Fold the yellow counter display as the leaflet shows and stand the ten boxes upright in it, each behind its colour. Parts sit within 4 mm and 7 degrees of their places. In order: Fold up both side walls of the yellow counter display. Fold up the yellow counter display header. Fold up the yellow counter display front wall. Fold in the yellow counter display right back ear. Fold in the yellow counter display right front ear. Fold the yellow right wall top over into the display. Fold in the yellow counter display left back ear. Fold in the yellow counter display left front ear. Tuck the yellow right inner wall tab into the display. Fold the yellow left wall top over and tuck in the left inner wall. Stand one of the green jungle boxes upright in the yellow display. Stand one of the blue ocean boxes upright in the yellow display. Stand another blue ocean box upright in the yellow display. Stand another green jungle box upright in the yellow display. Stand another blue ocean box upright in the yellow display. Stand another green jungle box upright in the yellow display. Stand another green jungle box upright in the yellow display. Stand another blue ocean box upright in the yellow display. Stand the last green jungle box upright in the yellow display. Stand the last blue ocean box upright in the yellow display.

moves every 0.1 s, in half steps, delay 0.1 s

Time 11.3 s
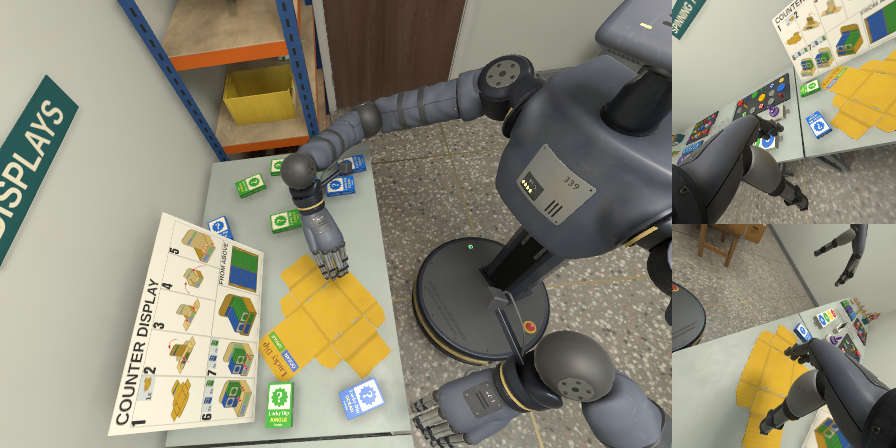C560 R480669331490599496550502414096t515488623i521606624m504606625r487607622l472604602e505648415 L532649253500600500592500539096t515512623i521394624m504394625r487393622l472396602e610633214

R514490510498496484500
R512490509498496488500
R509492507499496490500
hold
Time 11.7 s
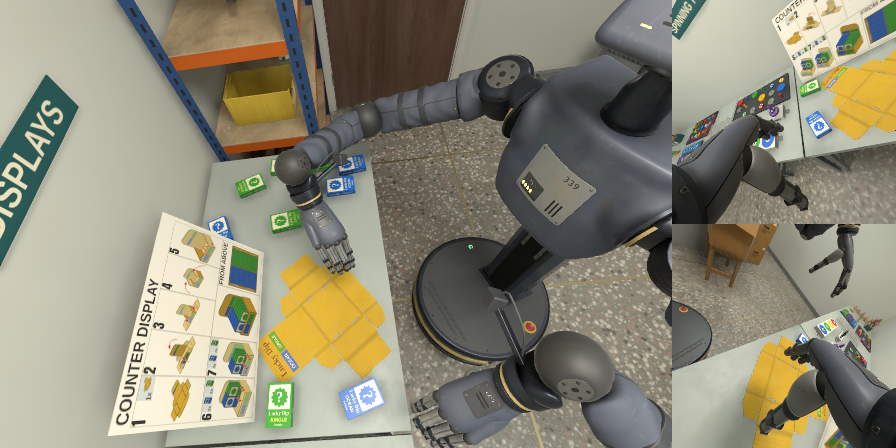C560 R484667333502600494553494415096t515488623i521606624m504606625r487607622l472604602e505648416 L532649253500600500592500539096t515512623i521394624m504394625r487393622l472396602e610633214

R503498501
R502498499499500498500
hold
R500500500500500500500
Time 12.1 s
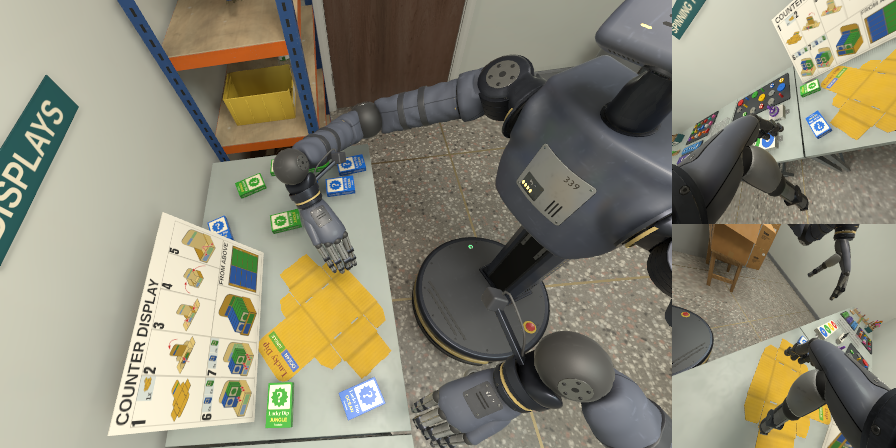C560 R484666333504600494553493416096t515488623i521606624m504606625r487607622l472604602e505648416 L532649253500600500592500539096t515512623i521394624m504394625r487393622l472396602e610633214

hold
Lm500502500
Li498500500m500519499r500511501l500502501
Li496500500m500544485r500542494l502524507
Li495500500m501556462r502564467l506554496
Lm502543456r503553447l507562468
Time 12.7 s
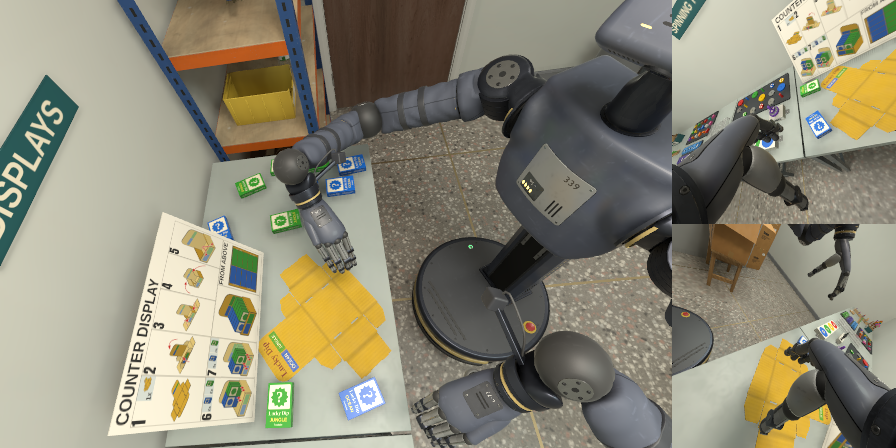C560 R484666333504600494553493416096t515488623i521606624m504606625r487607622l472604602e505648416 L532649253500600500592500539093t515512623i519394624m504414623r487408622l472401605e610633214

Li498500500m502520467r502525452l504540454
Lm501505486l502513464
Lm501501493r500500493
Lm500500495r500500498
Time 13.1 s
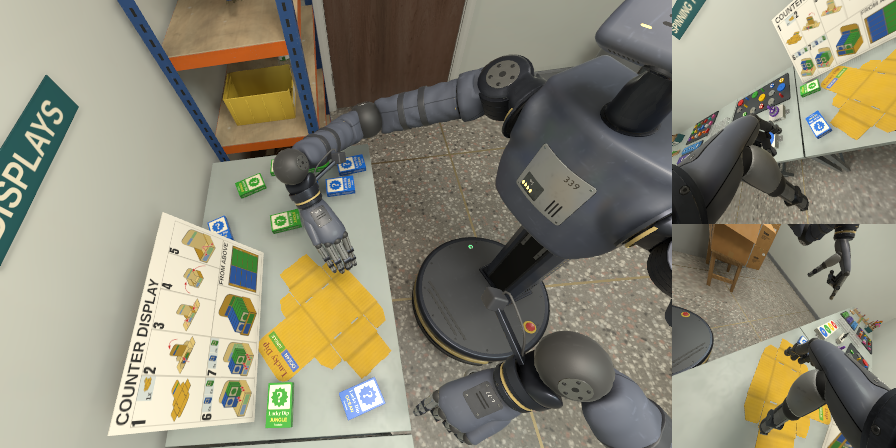C560 R484666333504600494553493416096t515488623i521606624m504606625r487607622l472604602e505648416 L532649253500600500592500539071t515512623i516395624m506457579r490460569l478461566e610633214

Rm500498500 Ll501500498
Ri498500500m500481499r500489501l500498501
Ri496500500m500456485r500458494l502476507 Ll500500498
Ri495500500m502444462r502436467l506446496 Ll500500498
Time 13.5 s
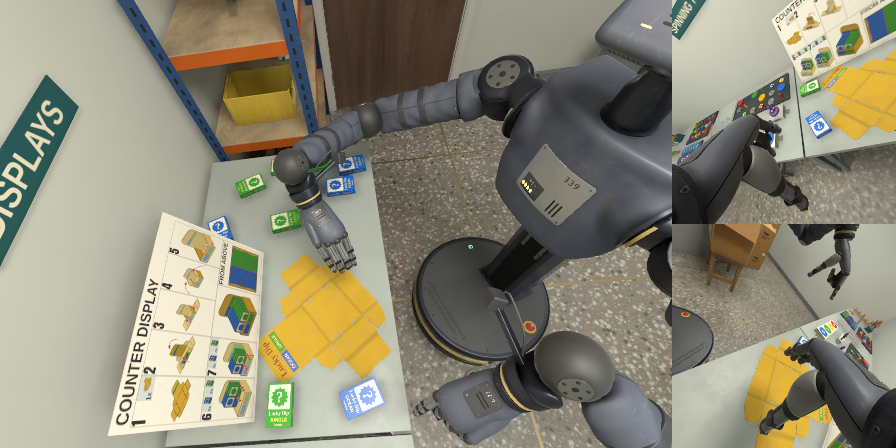C560 R484666333504600494553493416096t515488623i521606624m504602625r488605622l472604602e505648416 L532649253500600500592500539072t515512623i516395624m506457574r490460567l479461562e610633214

Ri496500500m502457456r503447447l507438468
Rm502480467r502475452l504460454 Ll500500498
Rl502487464
Rm500498493
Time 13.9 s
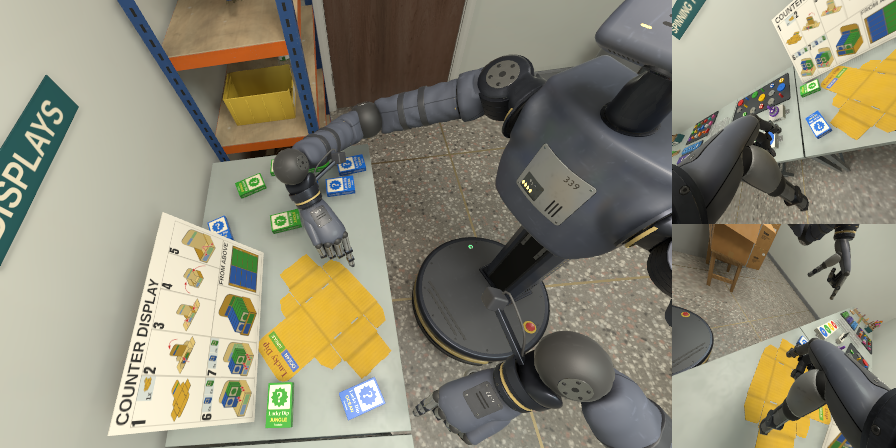C560 R484666333504600494553493416072t515488623i516605624m506544582r490539574l478538578e505648416 L532649253500600500592500539072t515512623i516395624m506457574r490460567l478461560e610633214

Rt500501500i500497501m500500495r500500498l501501493 Lt500499500i500501500
R492510501t500509501i500486501 L495506504500506500500t500491501i500509501
R477528500t500512501i500484499 L489516510500514500500t500489501i500511501
R457548498t500514500i500486496 L480530516501522502500t500486500i499515497
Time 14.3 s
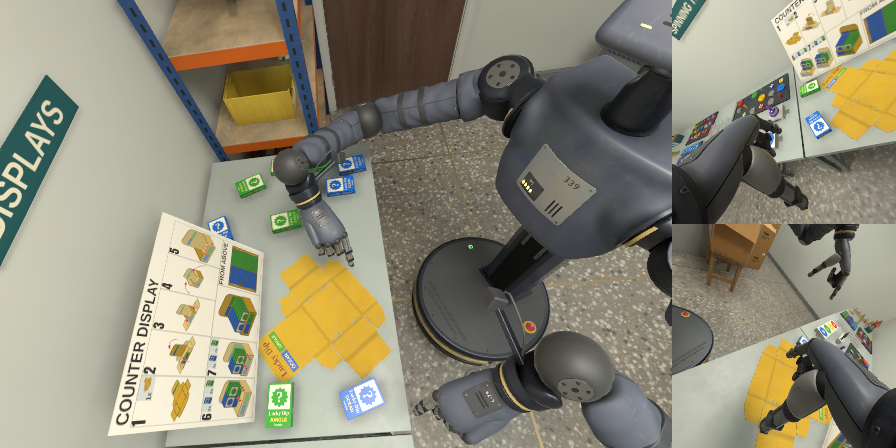C560 R483667333504600494553493416067t515490623i515601625m506543574r490540567l479539560e505649415 L531649253500600500593500538068t515510623i516397624m506457574r490460567l478461559e610633214

R440564498t500512494i500488485 L471542521499532503500t500488495i499514490
R430574500t500513487i500495492 L468548524499538503500t500487487i500514484
R424574502t500511485i500497492 L467550527501538502500t500489485i500504492
R421570505t500507493i500498498r500500499 L467550527501538502500t500495491i501503493
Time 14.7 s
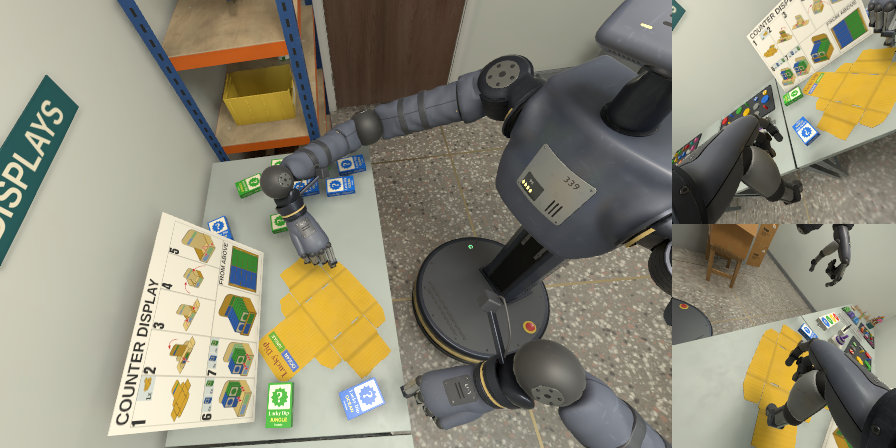C560 R472680333504600494553493416040t515508619i516581614m506543574r490540567l479540559e505651410 L526657257499600499599501517040t515492620i515418616m506457574r490460567l478461559e610637215

R422568507t500505502i501490493m500500499r500500498l500500499 L469550526501538504500t499498498i500502498r500500499
R438564505t500499501i500498496m500500501r500500499l500499500 L469548526501538504500t500496501i501507496m500500498r500500498l501500499
R459552504t500502497i500500501m501500500 L469548526501538504500t500498498i500501500m500499500r500500499l501500500
R477534502t500507493i500497499m500500498r500501498l500500499 L469550526501538502500t501499497i500499500m500500501
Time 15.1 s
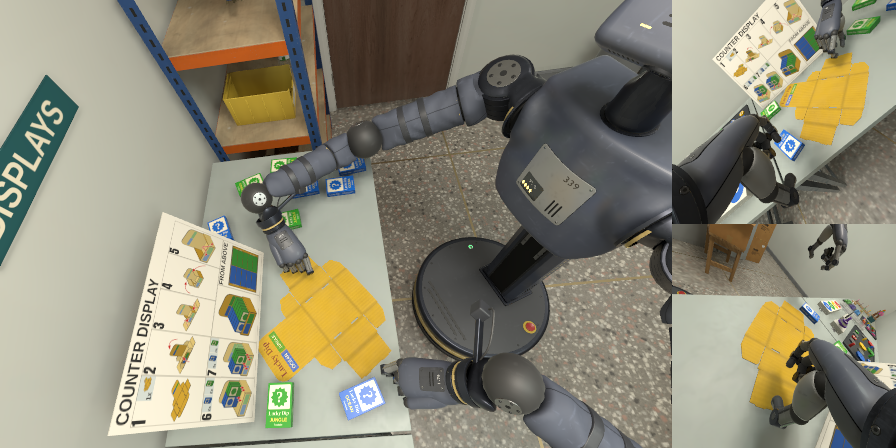C560 R456694334505600494553492416029t516515614i516575609m506543574r490540565l478539559e503649397 L519668263497600500599503488032t515486611i516422609m506457574r490460566l478461559e608643216

R490514501t500500496i500502499m500501500r500500501l501500500 L467548527501538502500r500500501
Rm500500501r500500501 L467548527501540504500t500501499
R500500500501500502500i499504500 L469548526501540504500
Rl500500501 L469550526501538504500
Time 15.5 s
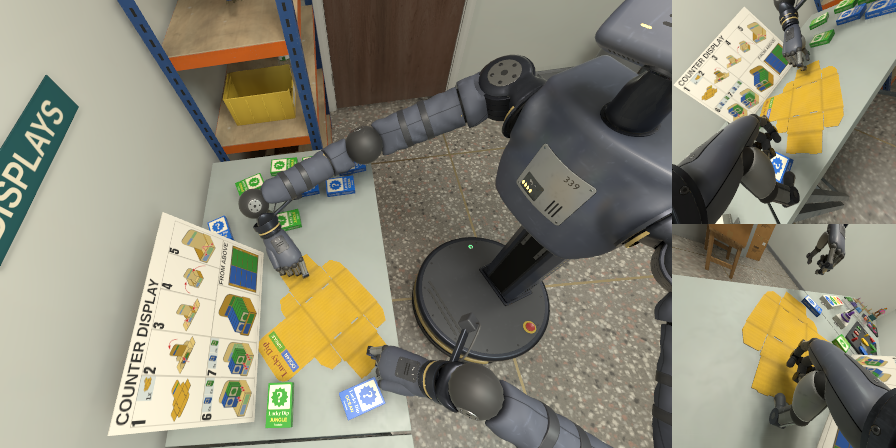C560 R453699334504600494554493416029t516517608i516578608m506544574r490540566l479539559e503648393 L512678269497600502592504460031t516485608i516421609m506457575r490460566l479461559e603648219

L469550526501538502500
L470552523501538502500
L473554520501538504500
L480550516501532502500
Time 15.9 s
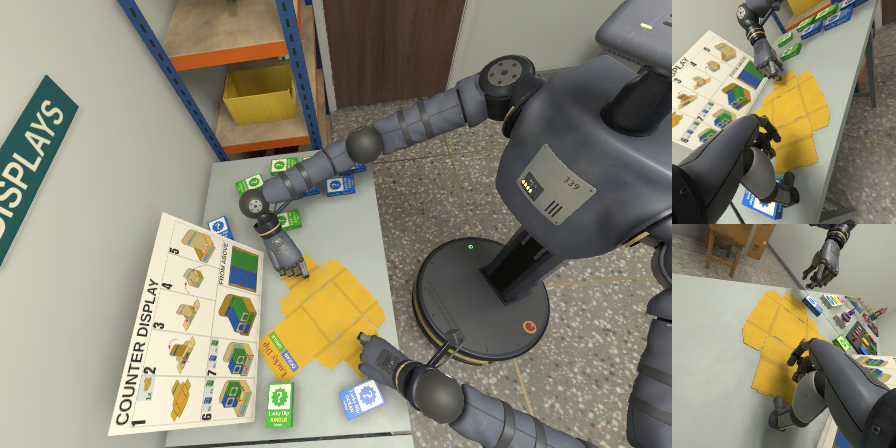C560 R453699334503600494554493416031t516515608i516579609m506543575r490540566l479539560e503648393 L505689274496600504577506436031t516485608i516421609m506457575r490460566l479461559e596653224

L487542511501524502500
L494528506501514502500
L499514503
hold
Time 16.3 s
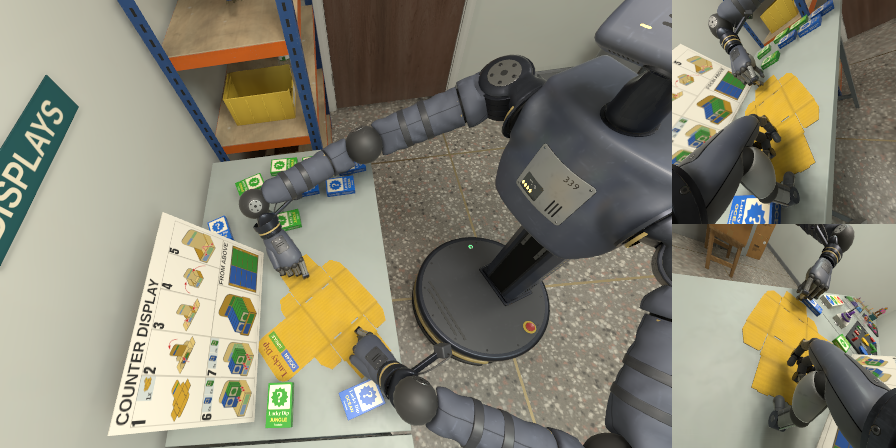C560 R453699334503600494554493416031t516515608i516579609m506543575r490540566l479539560e503648393 L502698277496600506564507423031t516485608i516421609m506457575r490460566l479461559e592657228

hold
L500500500
R502508499 L500508500
R502516499 L501516502
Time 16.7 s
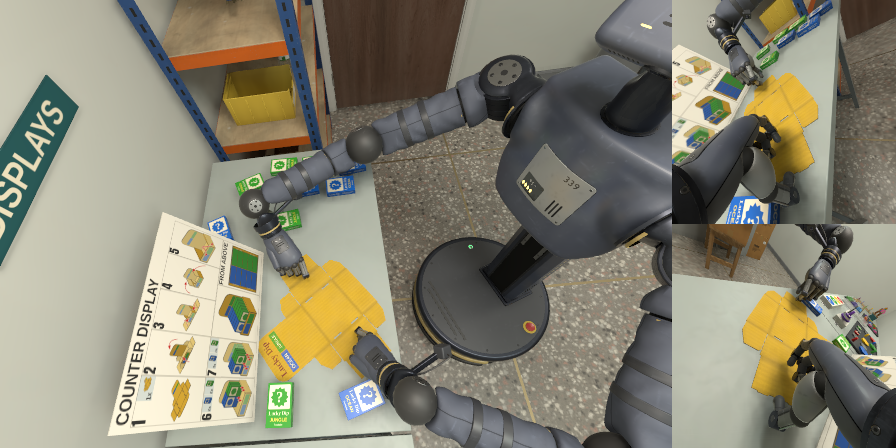C560 R453699334503600494554493416031t516515608i516579609m506543575r490540566l479539560e503648393 L502699277495600506564507423031t516485608i516421609m506457575r490460566l479461559e592657228

R501520497 L503522501497500499500
R503518497 L501520502
R506512494 L496512508
R509502490 L493504511
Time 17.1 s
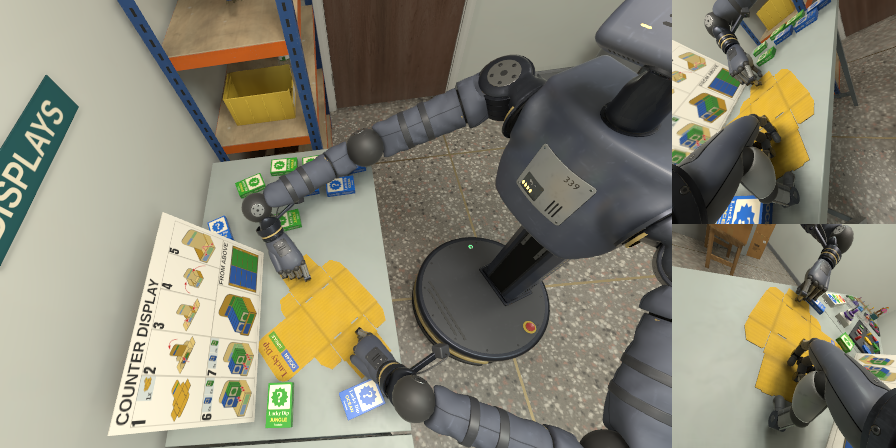C560 R454703333503600494554493416031t516515608i516579609m506543575r490540566l479539560e504649392 L502703277496600505564506423031t515485608i516421609m506457575r490460566l479461559e592658229

R506498492t500499501 L494500508
R502494495499500498500 L495496504
R506488498 L495490504502502499500
R509484501500502500500e499500526 L498484505e494490496
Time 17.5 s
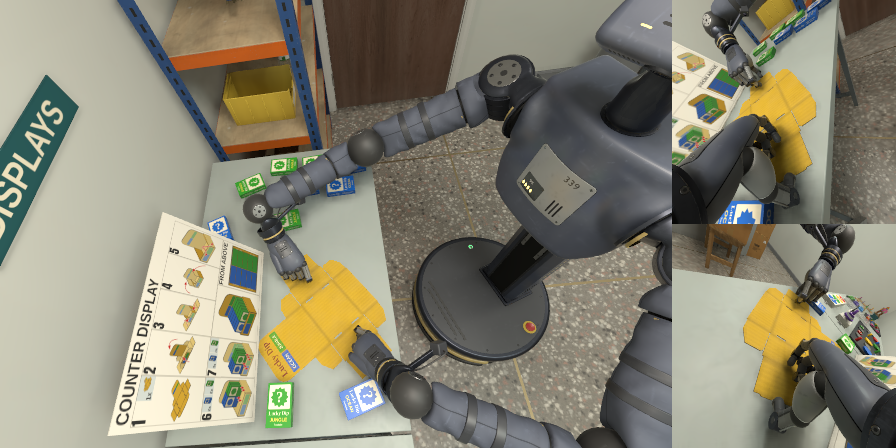C560 R455702332504600495554493416033t515513609i516579609m506543575r490540566l479539560e504650393 L501702278496600504564505423033t516487609i516421609m506457575r490460566l479461559e590658230

R513486508500504500500t500502499 L498484507501506502500
R520490514497506499500 L498490507501510502500t500498499
R528494518497510499500t500503498 L498494507500512500500
R531496523500512500500 L498494507500514500500
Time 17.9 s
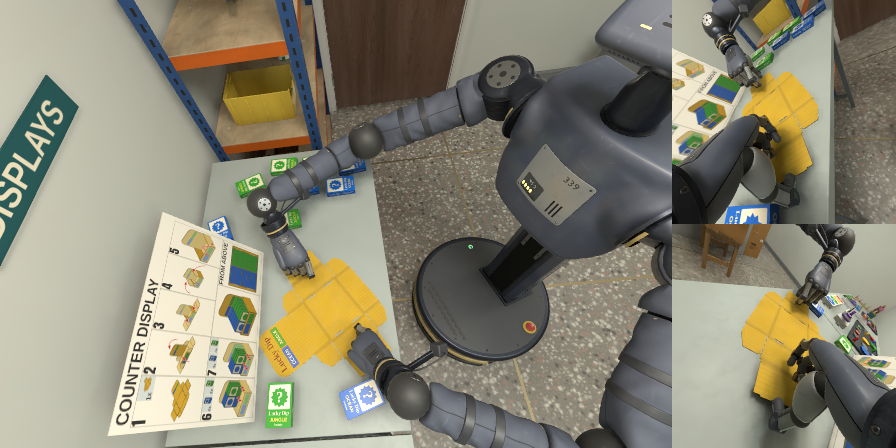C560 R457700334503600494551493414034t515512609i516579609m506543575r490540566l479539560e504651400 L501700279496600505560506420033t516487609i516421609m506457575r490460566l479461559e589657230

R537496527500514500500t501504498 L498494511502518499500t500497499
R542496530499516498500 L498494511502520499500
R547496530499516498500 L496494514501520502500t500497498
R549496531499516498500t500503499 L495494517501522502500t499496498
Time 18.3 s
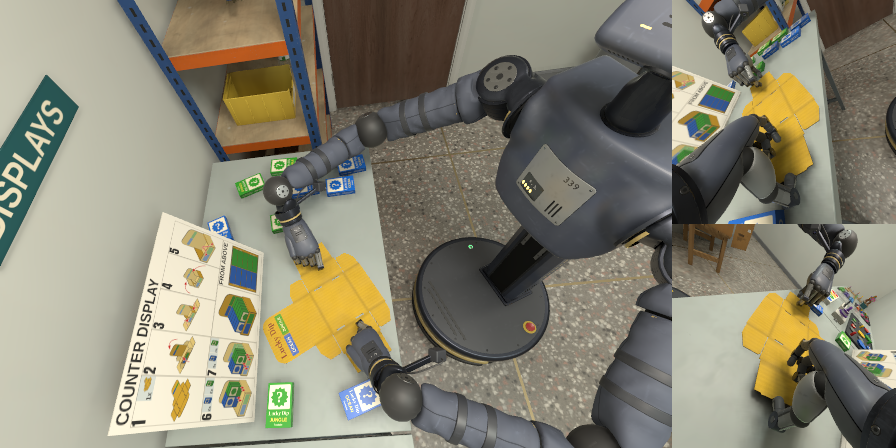C560 R465699341503600494541493409032t516514608i516579609m506543575r490540566l479539560e509656414 L501699280498600505549506413033t516487609i516421609m506457575r490460566l479461559e586657231

R553496530500518500500t500503499 L495494517500524500500
R553498530498518501500 L494494519500524500500
R552498528497518499500 L495494521500524500500t499496498
R552498526499518498500 L495494523502524499500
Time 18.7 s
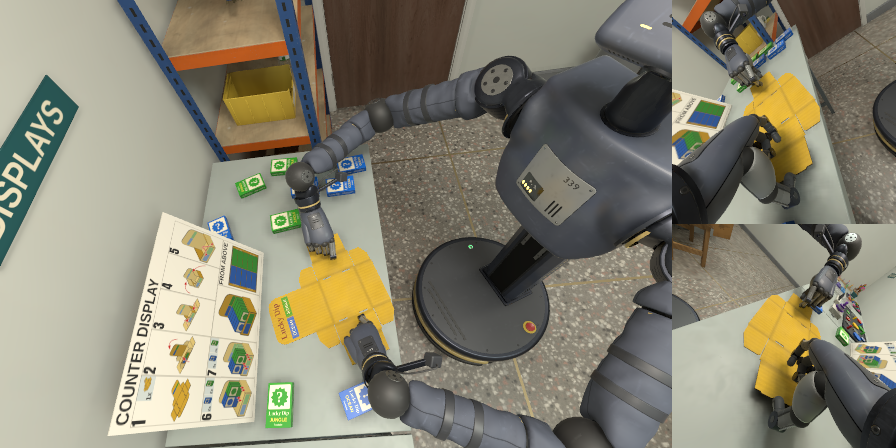C560 R476698349501600494529494405032t516514608i516579609m506543575r490540566l479539560e516659430 L500699283498600505534506406033t516487608i516421609m506457575r490460566l479461559e582656234

R550496522499516498500e532488559 L495496523502522499500
R547496519499516498500 L495496523503520501500
R544498516497514499500t499504499 L495496523501518502500
R539498514497512499500 L495496521500518500500t499496499
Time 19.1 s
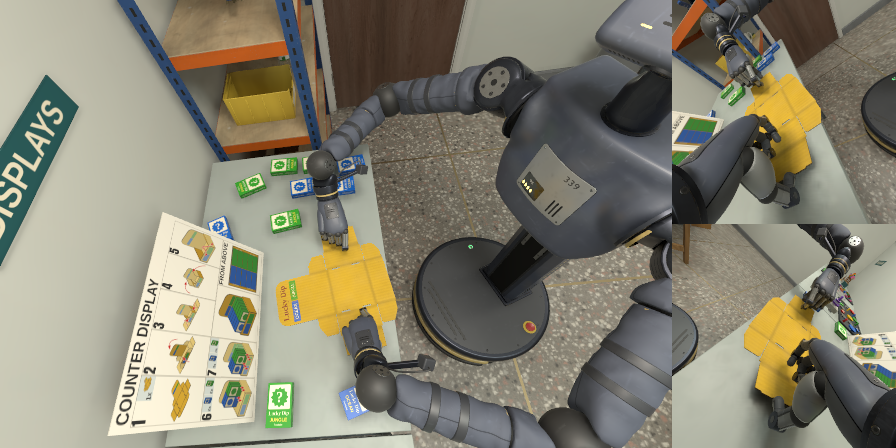C560 R485697354501600494517494402032t516514608i516579609m506543575r490540566l479539560e522656443 L499698286499600506520506402032t516486608i516421609m506457575r490460566l479461559e577655237

R533498509499510498500 L497498520502516499500
R527496503499508498500 L497498520502512499500
R519488493499506498500 L497490522
R514482485 L497482527500506500500
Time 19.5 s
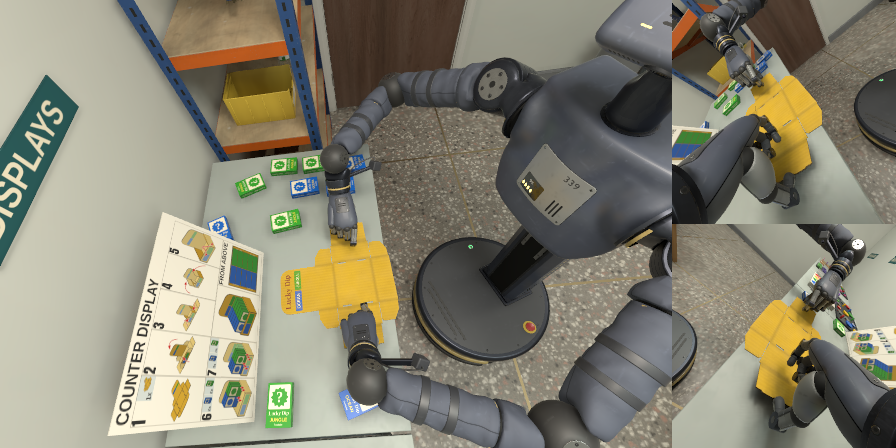C560 R491696357500600494510494401032t515514608i516579609m506543575r490540566l479539560e527654450 L498696289499600506511506401032t515486608i516421609m506457575r490460566l479461559e573655240

R509480478 L499480532
R505482473t501504499 L497482533t500496499
R503486471 L497486533502500499500
R504490469 L496490531
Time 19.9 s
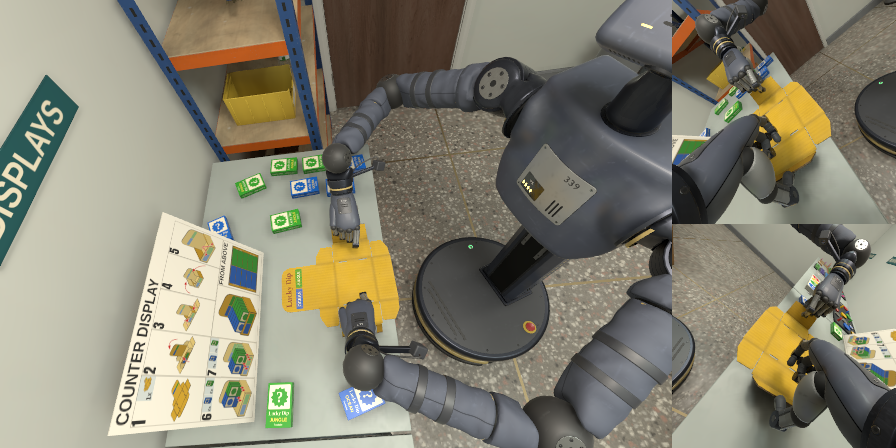C560 R493692352501600493509493401030t515516607i516579609m506543575r490540566l479539560e525654448 L498692294499600506509506401030t515484607i516421609m506457575r490460566l479461559e571653241

R504494469 L498496530
R503496473t502501501 L497498529t500499501
R501500496t502500501 L499500504e499494498
R499502520t501499501 L503504480t501501502
